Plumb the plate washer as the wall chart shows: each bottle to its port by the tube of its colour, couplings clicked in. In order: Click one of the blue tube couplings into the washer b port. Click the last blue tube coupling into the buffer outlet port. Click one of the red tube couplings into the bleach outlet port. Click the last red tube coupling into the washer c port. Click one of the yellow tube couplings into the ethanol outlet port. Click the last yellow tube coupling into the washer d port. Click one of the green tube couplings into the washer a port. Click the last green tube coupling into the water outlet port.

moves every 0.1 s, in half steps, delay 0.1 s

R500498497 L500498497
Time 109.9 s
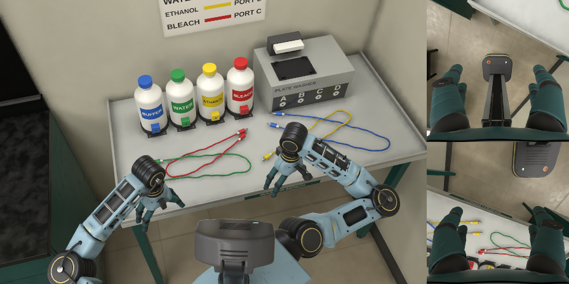C552 R548783428500600500420500440112t519434631i519566631m481566631r481434631e607761393 L450775396500600500580500560112t519566631i519434631m481434631r481566631e404745340

R500494497 L500494497
R500480497e499480501 L500480497e501482501
R500460497e500462500 L499462496e500462500
R499442496e499444501 L499444496e500444500
R499434496e500438503 L499436496e500438500
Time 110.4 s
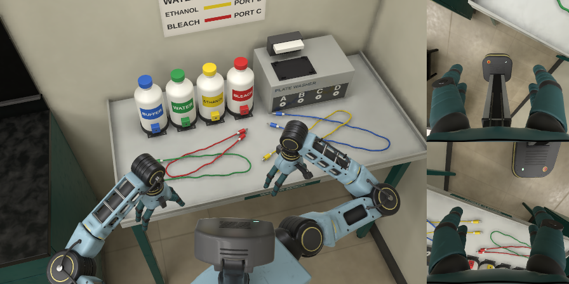C552 R548779428500600500420500440112t519434631i519566631m481566631r481434631e607756393 L450771396500600500580500560112t519566631i519434631m481434631r481566631e405740340

R499434496e499438504 L500434497e501438501
R500442497e500440500 L500442497e501444501
R500460497e500452497 L500458497e500456500
R500478497
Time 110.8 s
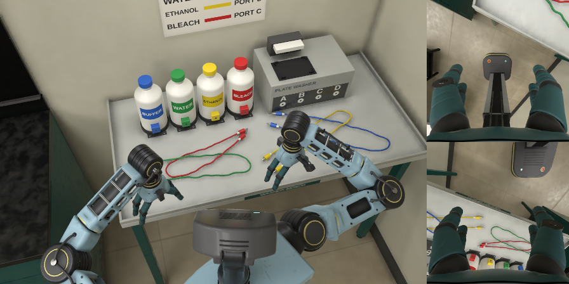C552 R548770428500600500420500440112t519434631i519566631m481566631r481434631e607749393 L450762396500600500580500560112t519566631i519434631m481434631r481566631e405732340

hold
hold
hold
B502499500
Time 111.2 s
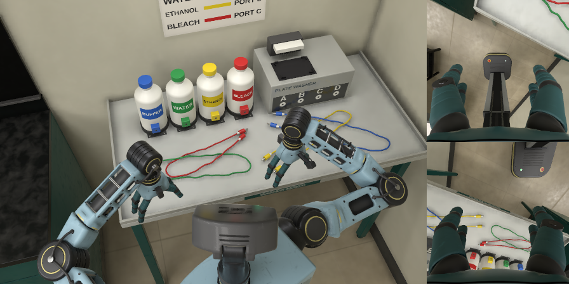C552 R548768428500600499420500440112t519434631i519566631m481566631r481434631e607745393 L450759396500600500580500560112t519566631i519434631m481434631r481566631e404729340

B508494501
B518487501
B529479502
B538473502
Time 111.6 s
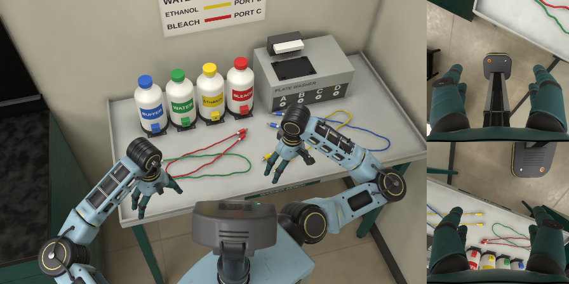C552 R548767433500600500420500440112t519434631i519566631m481566631r481434631e607745397 L450758400500600500580500560112t519566631i519434631m481434631r481566631e404729344

B545468503
B550464503
B553462503
B554461503
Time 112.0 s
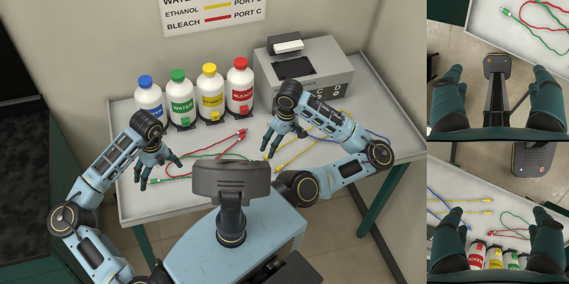C552 R546768462500600499421500439112t519434631i519566631m481566631r481434631e606745428 L448759429500600500579500561112t519566631i519434631m481434631r481566631e403729372

B553462503
B549464503
B544469503
B537474502
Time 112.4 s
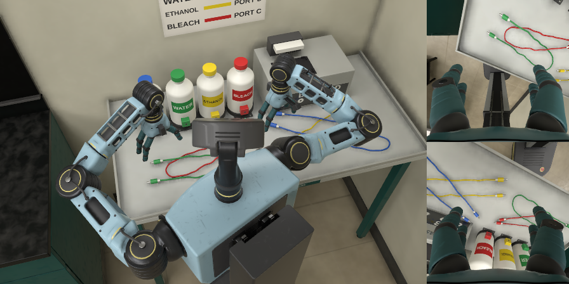C552 R544768489500600499421500439112t519434631i519566631m481566631r481434631e604745454 L447759454500600499579500562112t519566631i519434631m481434631r481566631e402729397

B528480502
B517487501
B507495501
hold
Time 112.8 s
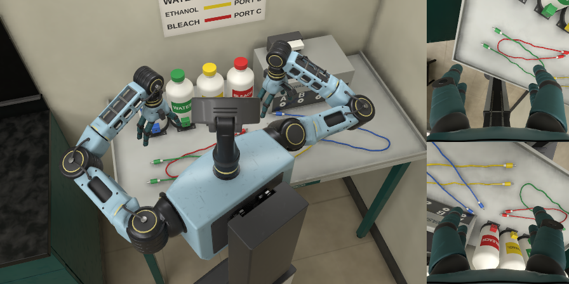C552 R543768499500600499421500438112t519434631i519566631m481566631r481434631e603745464 L446759464500600499578500562112t519566631i519434631m481434631r481566631e401729406

hold
hold
hold
hold
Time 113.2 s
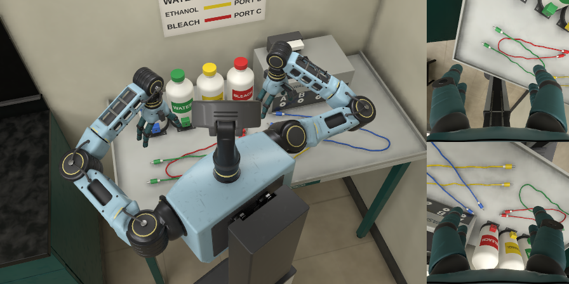C552 R543767498500600500421500438112t519434631i519566631m481566631r481434631e603745464 L446759463500600500578500562112t519566631i519434631m481434631r481566631e402729406

hold
hold
hold
hold
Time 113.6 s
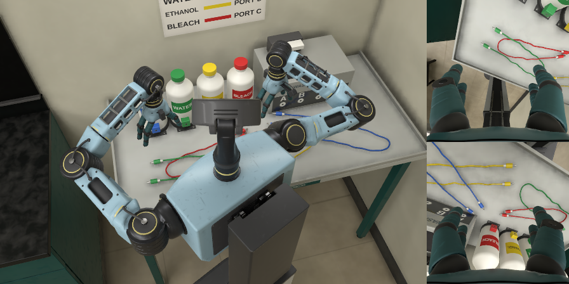C552 R543767498500600500421500438112t519434631i519566631m481566631r481434631e603745464 L446759463500600500578500562112t519566631i519434631m481434631r481566631e402729406

R497502497499502501500
R494508497497506503500
R490514496496512504500e496516501
R484520493493518507500e492526503
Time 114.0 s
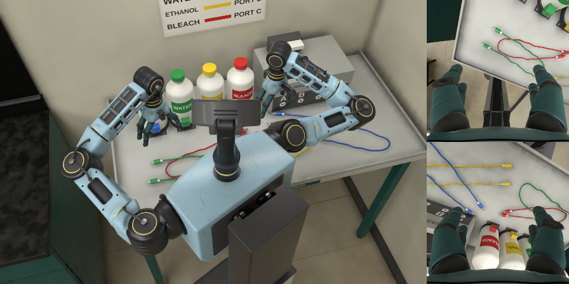C552 R543768498499600499420498440112t519434631i519566631m481566631r481434631e603745464 L446759463500600500578500562112t519566631i519434631m481434631r481566631e402729406

R476526490492522511500e489536503
R466534489489526514500e484542504
R455540486485530516500e479550507
R442542482482532516500e472556511
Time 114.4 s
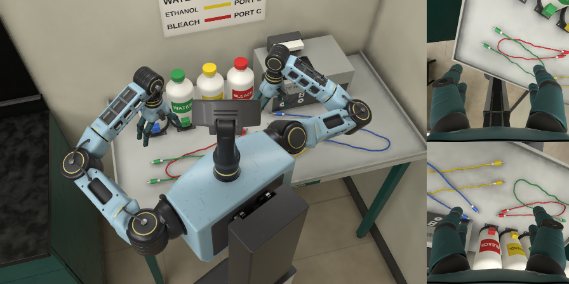C552 R539773497493600494414491451112t519434631i519566631m481566631r481434631e602750465 L446759463500600500578500562112t519566631i519434631m481434631r481566631e402729406

R426542478480532517500e463560517
R412542472477530517500e453564524
R397538465475528517500e442566530
R382532457476526516500e431564536
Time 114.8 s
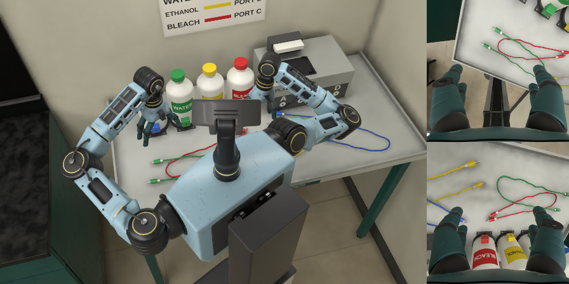C552 R526780494483597484408478469112t519434631i519566631m481566631r481434631e596759467 L446759463500600500578500562112t519566631i519434631m481434631r481566631e402729406

R371524448476522513500e420558544
R362516437477516509500e411550550
R361508427480512506500
R365500417484508502500e396524557
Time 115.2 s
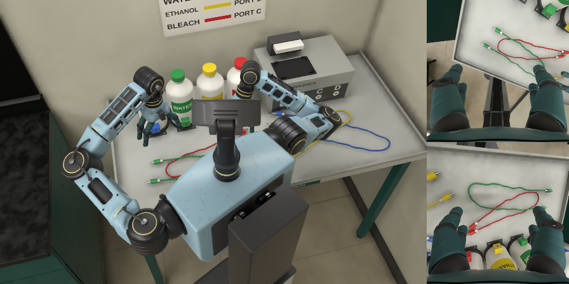C552 R506785485475593474406470484112t519434631i519566631m481566631r481434631e584769474 L446759463500600500578500562112t519566631i519434631m481434631r481566631e402729406

R374496412489506497500e391508559
R386496407494504492500e391492559
R402498409501502487500e394476559
R420502413508502486500e400462553
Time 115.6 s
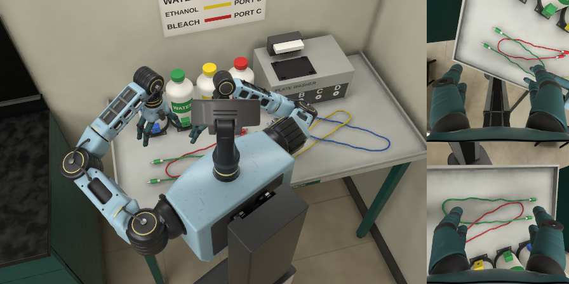C552 R485785471478593469404473488112t519434631i519566631m481566631r481434631e566771484 L446759463500600500578500562112t519566631i519434631m481434631r481566631e402729406

R437506421514502483500e407452549
R453512431518504482500e415444543
R467518445523506480500e425440539
R481522459524506481500e434436530
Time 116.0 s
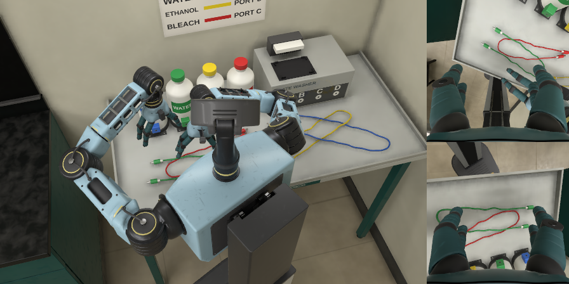C552 R475786459488597478402485488112t519434631i519566631m481566631r481434631e550764493 L446759463500600500578500562112t519566631i519434631m481434631r481566631e402729406

R490522473524508484500e445438524
R497522483524508487500e458442520
R500520492523508489500e463450514
R503516497518506490500e469460509
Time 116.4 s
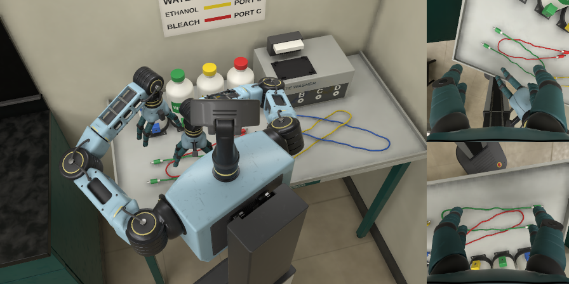C552 R473791455496600492401495491112t519434631i519566631m481566631r481434631e540754497 L446759463500600500578500562112t519566631i519434631m481434631r481566631e402729406

R503510500514504494500e480470506
R503506500508504497500e489482503
R501502499504502499500
hold
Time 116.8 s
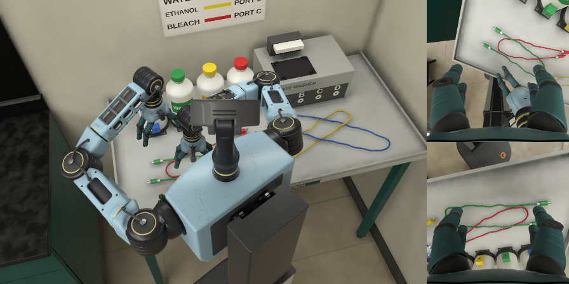C552 R473793456500600500400500494112t519434631i519566631m481566631r481434631e536749498 L446759463500600500578500562112t519566631i519434631m481434631r481566631e402729406

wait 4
R501498496
hold
R501498496
hold
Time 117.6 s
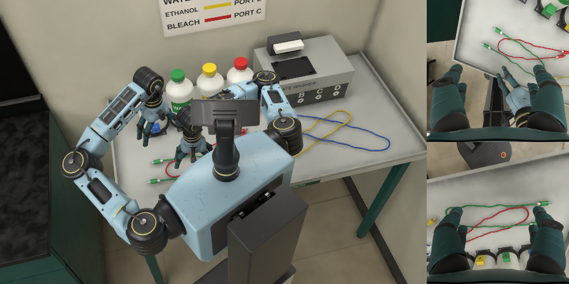C552 R474792455500600500400500494112t519434631i519566631m481566631r481434631e535748498 L446759463500600500578500562112t519566631i519434631m481434631r481566631e402729406

hold
R509500503t500508500i500492500m500492500r500508500 L496498493
R517502511t500512500i500488500m500488500r500512500 L487498487e486488483
R536506527t500511500r500511500 L472498475e474480469
R557510542t500511499i500489499m500489499r500511499 L457496463e463472452
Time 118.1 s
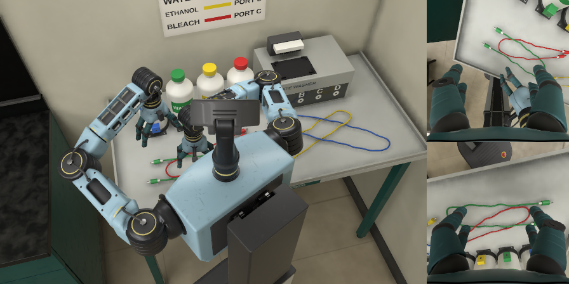C552 R476793457500600500400500494095t519445631i519556632m481556632r481444632e539748499 L444759462500600500578500562112t519566631i519434631m481434631r481566631e400728404

R580516562503500500500t500511500i500489500m500489500r500511500 L439492448e451466430
R601520577t500511500i500489500m500489500r500511500 L426490438e449458415
R615522588t500512500i500488500m500488500r500512500 L416490428e450456403
R625522595t500512500i500489500m500489500r500511500 L412490424e453468394
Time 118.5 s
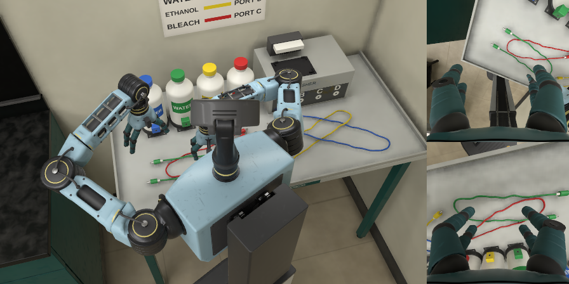C552 R488795467499600501400499493074t519456631i519546631m481546631r481454631e554747498 L434758455500600500578500562112t519566631i519434631m481434631r481566631e394723395

R629522600503500497500t500512500i500489500m500489500r500511500 L408492423
R629522602t500512500i500488500m500488500r500512500 L408492423
R629522602504500499500t500511500i500488500m500488500r500512500 L406490424
R629522602t500505500i500489500m500489500r500511500 L406490424
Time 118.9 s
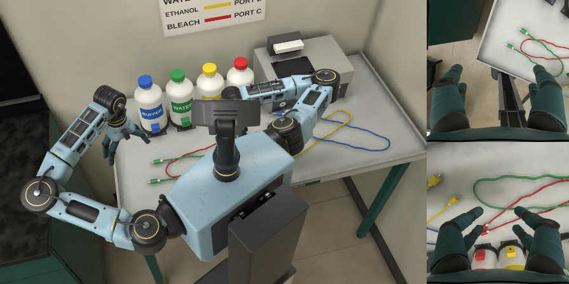C552 R509799484499600501400499493046t519471631i519533631m481533631r481467631e582739489 L420757442500600501578499562112t519566631i519434631m481434631r481566631e386720378

R632522602t500504500i500495500m500495500r500506500 L405492423
R632522602504500499500i500498499m500498499r500502499 L406492421
R631522604t500507499i500492498m500492498r500508498 L406492421
R631522604t500501500i500499500m500499500r500501500e534476449 L406490424
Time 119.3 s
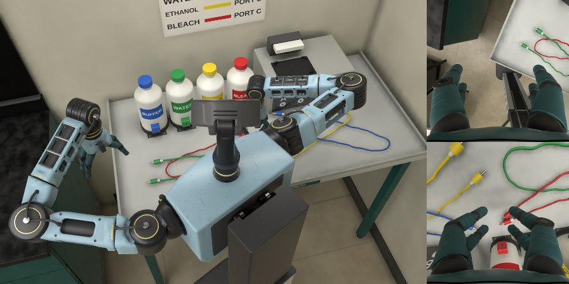C552 R530803501499600502400499493034t519476631i519526631m481526631r481475631e598730474 L404755430501600501578499562112t519566631i519434631m481434631r481566631e383723362

R632524602504502499500i500499500m500499500r500501500 L406492424
R631524601 L406492424
R629522600 L409492424
R625520595504500499500 L410490426
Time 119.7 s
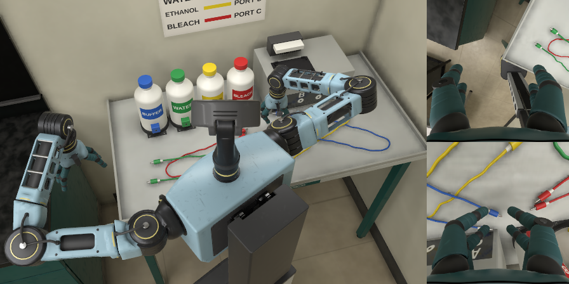C552 R554808520499600503400499494031t519477631i519524631m481524631r481477631e603726466 L387754417501600501578499562112t519566631i519434631m481434631r481566631e384726345

R612516586 L420492435
R595514574504500499500 L432494444
R574512556 L450496459
R551508539 L467496470
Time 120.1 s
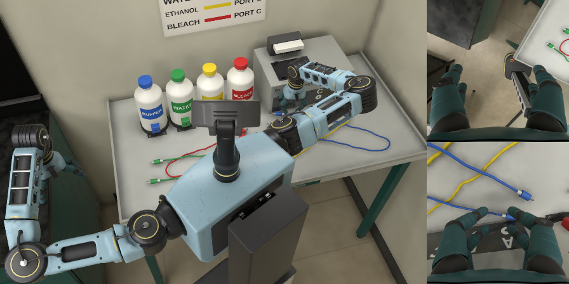C552 R571810533499600504400499493031t519477631i519524631m481524631r481477631e603727467 L376753407501600500578499562112t519566631i519434631m481434631r481566631e386727337

R530504524 L483498483
R511502514
R503500508
hold
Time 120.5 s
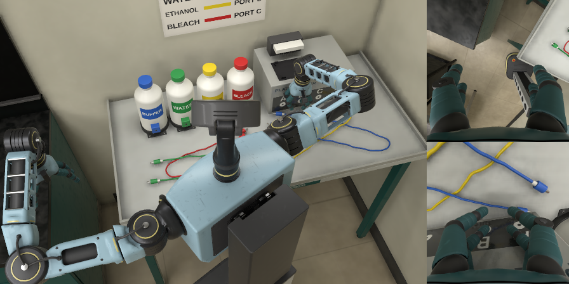C552 R575811537499600505400500494031t519477631i519524631m481524631r481477631e602727468 L374753406500600500578500562112t519566631i519434631m481434631r481566631e387727336

hold
L500498497
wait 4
L501500496
hold
hold
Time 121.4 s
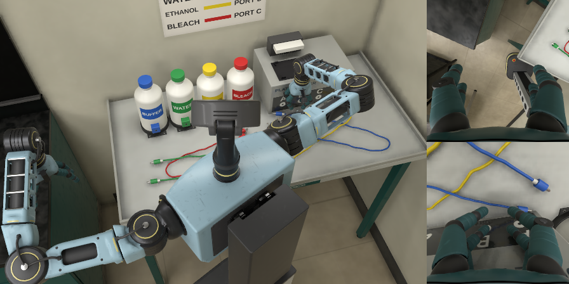C552 R574811537500600505400500494031t519477631i519524631m481524631r481477631e602727469 L373752405500600500578500562112t519566631i519434631m481434631r481566631e387727336

hold
hold
R500510497
R500522497 L500498497
R501544499503500500500
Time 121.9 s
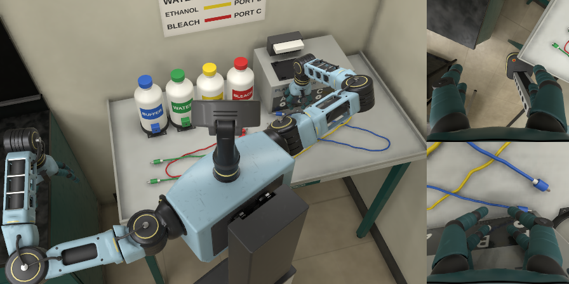C552 R574811537500600505400500494031t519477631i519524631m481524631r481477631e602728469 L373753405500600500578500562112t519566631i519434631m481434631r481566631e387727336

R500560500
R500570500
R500570500
R500558497500500500500
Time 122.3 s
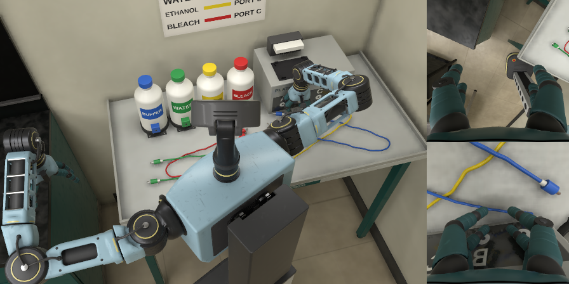C552 R574821538500600506400500494031t519477631i519524631m481524631r481477631e600730472 L373752405500600500578500562112t519566631i519434631m481434631r481566631e387727336

R500542494500498500500
R504524482497488500500
R508510466493476499500
R515508439493472499500
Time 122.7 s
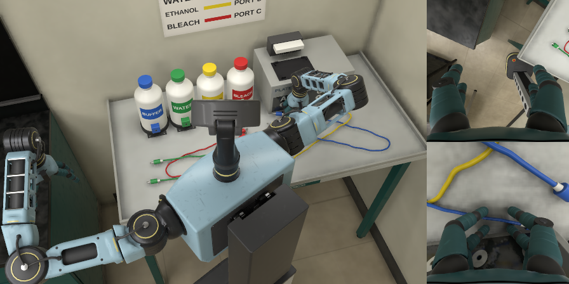C552 R574828537500600505400500492030t518477631i519524631m481524631r481477631e598732474 L373752405500600500578500562112t519566631i519434631m481434631r481566631e387727336

R521506419493474499500
R521506425494482500500e524478464
R517504443t500498501e518486470
R508496469i500501501
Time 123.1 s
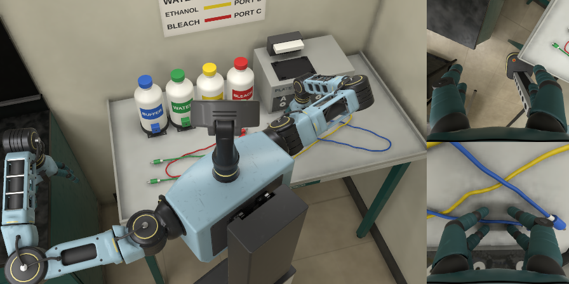C552 R577828526500600501403501477029t518478631i519523630m481524631r481477631e602728468 L373752405500600500578500562112t519566631i519434631m481434631r481566631e387727336

R504486484t501497501
R503470494
R501460499t500499500
R500466497500494500500t500501499
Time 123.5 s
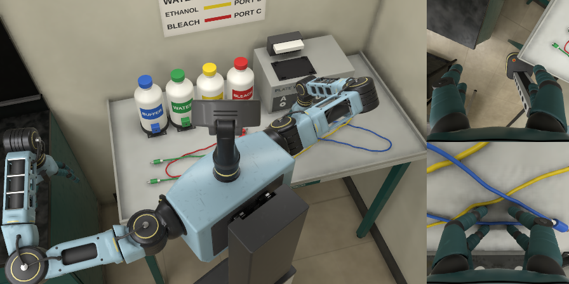C552 R578826523500600500403500476033t519475632i519524631m481524631r481477631e603727466 L373752405500600500578500562112t519566631i519434631m481434631r481566631e387727336

R497478497500488500500
R493488496500474500500i500499500 L500500497
R491492497500460500500
R487492496500440500500
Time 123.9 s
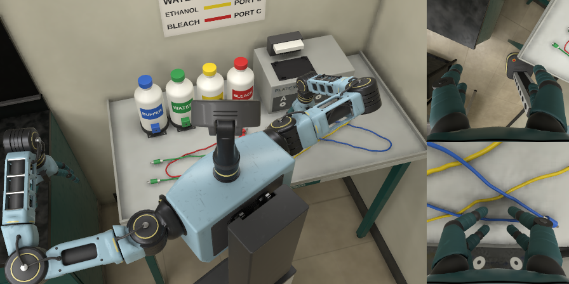C552 R578822523500600500404500470032t519476631i519524631m481524631r481477631e604725464 L373752405500600500578500562112t519566631i519434631m481434631r481566631e387727336

R484490496500426500500
R482488496500418500500
R479488499500414500500
R477488500501412499500
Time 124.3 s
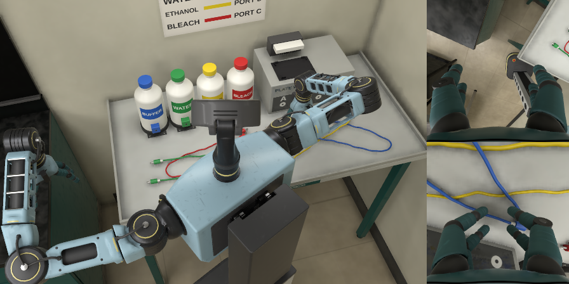C552 R575820523500600500426500433031t519476631i519523631m481524631r481477631e604725464 L373752405500600500578500562112t519566631i519434631m481434631r481566631e387727336

R476488504501410499500
R476486507500410500500
R477486509500412500500
R480488509500416500500
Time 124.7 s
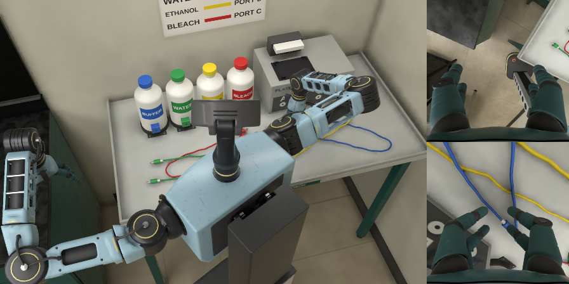C552 R571818524500600500468500405031t519476631i519523631m481524631r481477631e603725466 L373752405500600500578500562112t519566631i519434631m481434631r481566631e387727336

R482488507501424501500e499508504
R486490506500436500500e499510504
R490490504500452500500
R494492503501470499500
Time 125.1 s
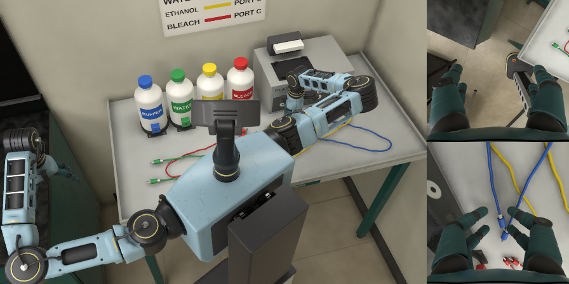C552 R568817525500600500510500400031t519476631i519523631m481524631r481477631e603727467 L373752405500600500578500562112t519566631i519434631m481434631r481566631e387727336

R497494500500484500500
hold
hold
hold
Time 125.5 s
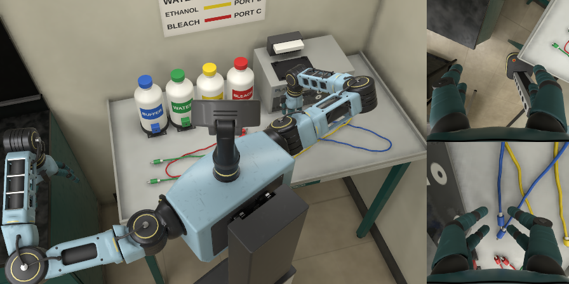C552 R567816525500600500520500402031t519476631i519523631m481524631r481477631e603727467 L373752405500600500578500562112t519566631i519434631m481434631r481566631e387727336

hold
R497512494503494500500t500504500i500494499m500496500r500504500
R494526492503490500500i500494499
R493546490500488500500i500495500m500496500r500504500
R493558490500492500500t500504500i500496500m500496500r500504500
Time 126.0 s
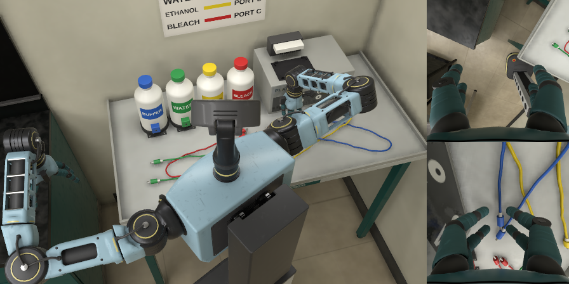C552 R567818525500600501523501403023t519480631i519519631m481521631r481479631e602727468 L373752405500600500578500562112t519566631i519434631m481434631r481566631e387727336

R497554492500494500500t500504500i500496500m500496500r500504500
R497542494t500504500i500495500m500496500r500504500
R500524494t500504500m500496500r500504500
Rt500504500i500496500m500496500r500504500
